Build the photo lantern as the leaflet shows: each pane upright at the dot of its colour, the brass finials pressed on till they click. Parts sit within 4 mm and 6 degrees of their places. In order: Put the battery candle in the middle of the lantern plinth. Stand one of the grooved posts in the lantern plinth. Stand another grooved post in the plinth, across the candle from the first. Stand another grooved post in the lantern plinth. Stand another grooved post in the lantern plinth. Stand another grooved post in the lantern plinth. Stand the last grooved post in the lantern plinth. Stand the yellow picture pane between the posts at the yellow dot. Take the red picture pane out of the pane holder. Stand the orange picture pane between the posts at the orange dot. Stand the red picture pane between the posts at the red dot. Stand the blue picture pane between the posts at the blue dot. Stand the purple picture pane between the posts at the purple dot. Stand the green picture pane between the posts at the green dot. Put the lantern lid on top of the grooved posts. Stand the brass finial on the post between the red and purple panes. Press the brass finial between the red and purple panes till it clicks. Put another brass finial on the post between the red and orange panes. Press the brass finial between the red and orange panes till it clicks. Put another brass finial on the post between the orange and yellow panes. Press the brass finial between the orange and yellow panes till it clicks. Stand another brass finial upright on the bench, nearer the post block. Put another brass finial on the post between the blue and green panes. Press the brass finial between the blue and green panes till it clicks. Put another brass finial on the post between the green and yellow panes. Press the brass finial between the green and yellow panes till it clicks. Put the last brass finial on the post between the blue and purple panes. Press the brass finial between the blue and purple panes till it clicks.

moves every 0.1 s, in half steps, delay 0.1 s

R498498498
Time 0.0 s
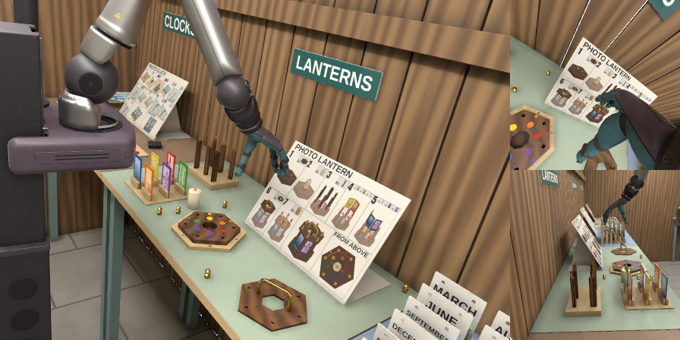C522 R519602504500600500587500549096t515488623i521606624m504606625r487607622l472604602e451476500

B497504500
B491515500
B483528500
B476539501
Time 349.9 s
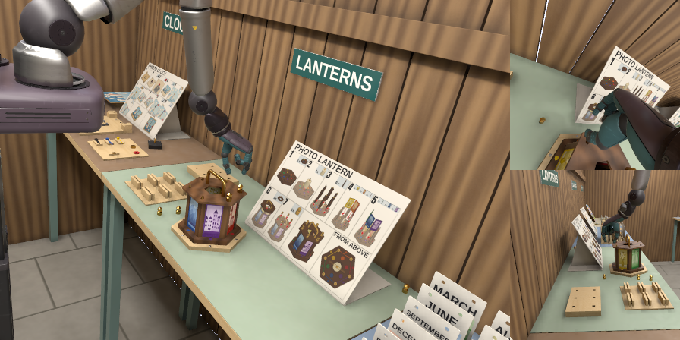C522 R504621546505600501598495521017t515524624i515570625m506542572r491540565l479539559e458485521

R477582599500496498500
R482606570
R488618545500496500500m500501501
R492606521m500501501
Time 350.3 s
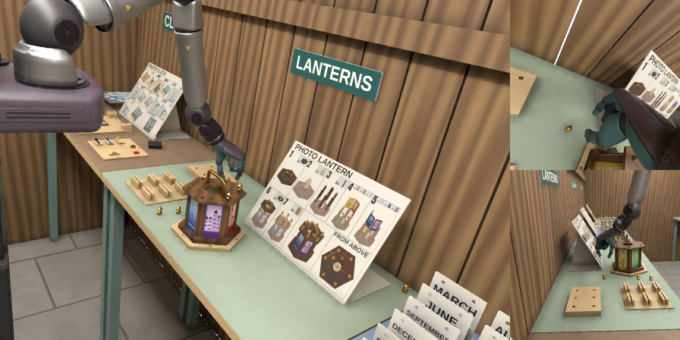C522 R501638560505600501597495523017t515524624i515570625m506543573r491540566l479539560e455502534

R497584506
R498548498
R500522496
hold
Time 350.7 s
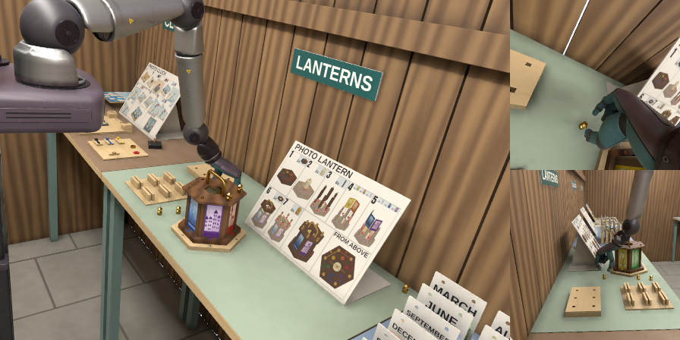C522 R500649561505600501597495524018t515524624i515570625m507543574r491540566l479539560e457513536

hold
hold
R500516500
R500532500
R500544498
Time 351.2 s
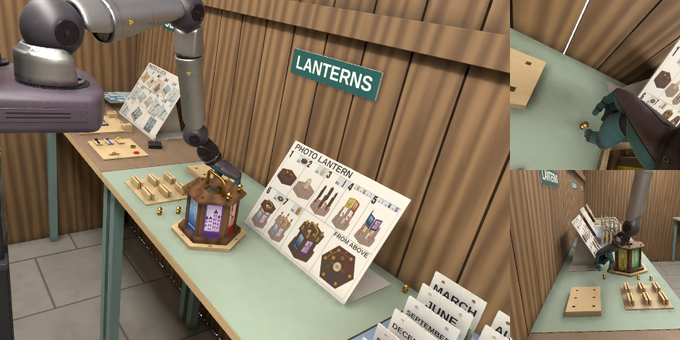C522 R500651562505600501597495524018t515524624i515570625m507543574r491540566l479539560e457516536

R500540498502500498500
R500528496
hold
hold
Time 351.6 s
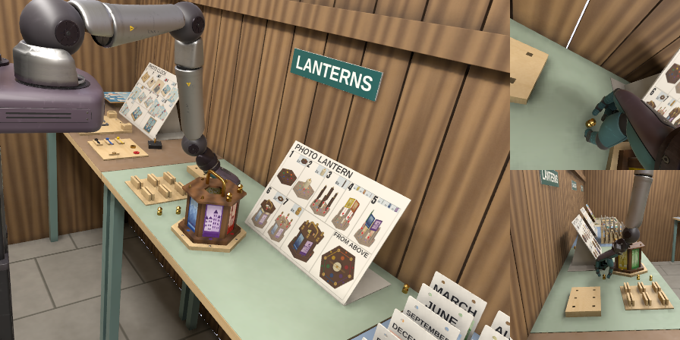C522 R501657562506600502597494524018t515524624i515570625m507543574r491540566l479539560e458521536

R498498498
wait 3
R500500496t500505500i500495500
hold
Ri500495500
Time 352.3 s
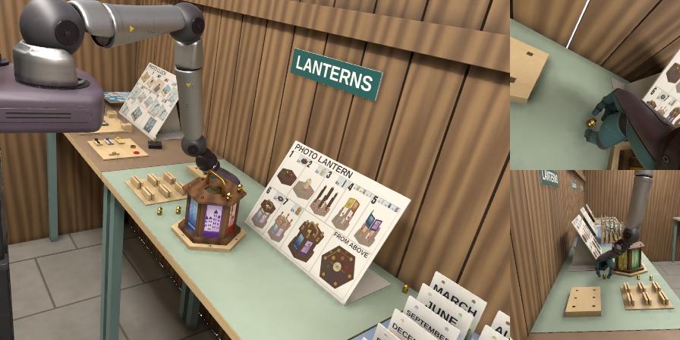C522 R500657561506600502597494524013t515527624i515567625m507543574r491540566l479539560e458521536

R500500498t500504500i500495500
Rt500504500i500495500
Ri500495500
Rt500504500i501495500
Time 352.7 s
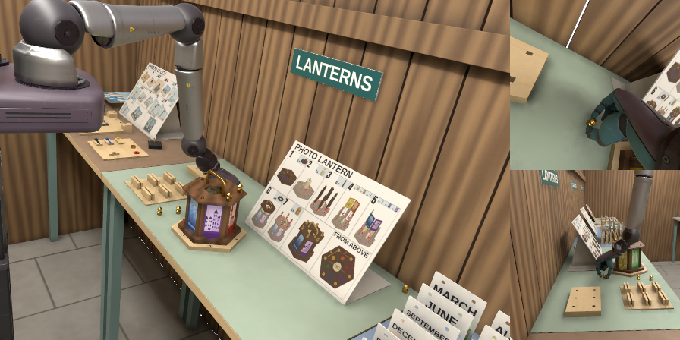C522 R500657562506600502597494524006t515532624i515561626m507543574r491540566l479539560e458522536

Rt500504500i501495500
Rt500502500i500498500
Rt500504499i500495498r499500499
Rt501509497i502490496m500500497r500500497l500501498
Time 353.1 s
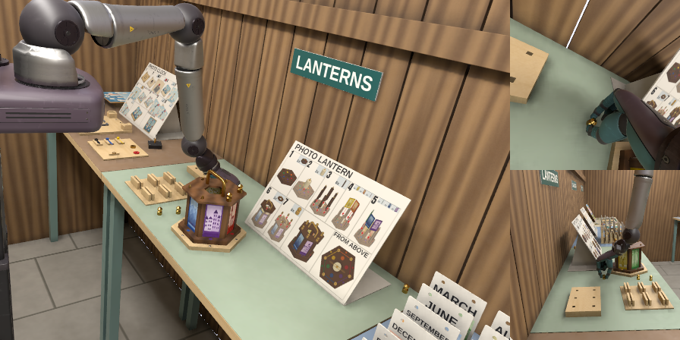C522 R500657562506600502597494524003t515533625i516558626m507543574r490540566l479539559e458522536

Rt501512496i502487495l501500497
Rt501512496m500500497r500500497l501500497
Rt501513496i502488496m500500497r500500497l501500497
Rm500500497r500500497
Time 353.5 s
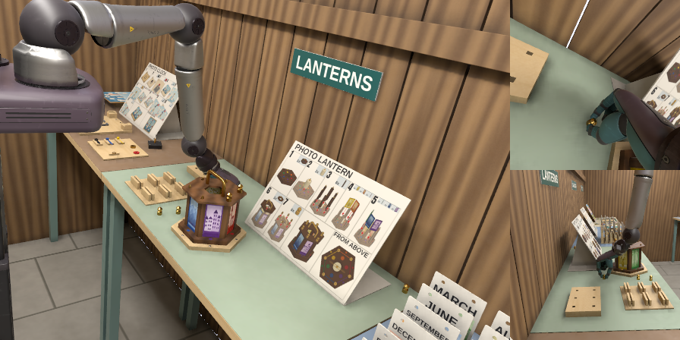C522 R500657562506600502597494524002t515534624i516557625m507544570r490540562l479539556e458522536

Rm500500497r500500497l500500498
Rl501499501
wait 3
Rl501499501
hold
hold
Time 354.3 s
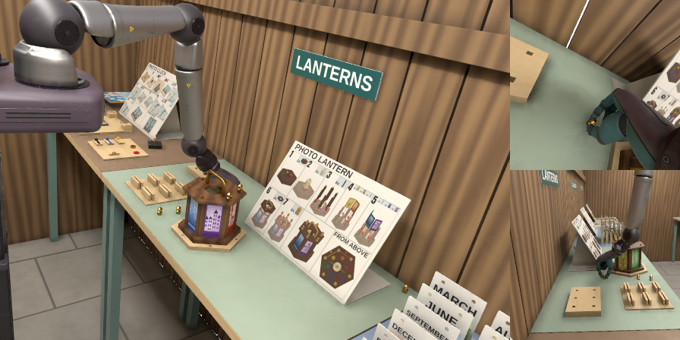C522 R500657562506600502597494524002t515534624i516557625m507544568r491540560l480537556e458522536

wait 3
R500480496
R500460496
R500434498
R500422498
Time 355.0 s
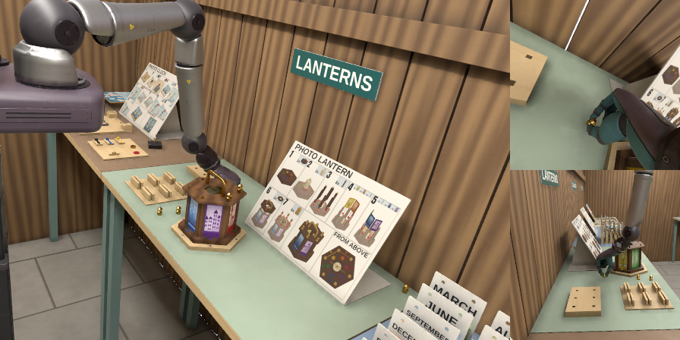C522 R501650562506600502597494524001t515534624i517557625m507544568r491540560l480537556e458516536

R500428498
R500444496
R500466496
hold
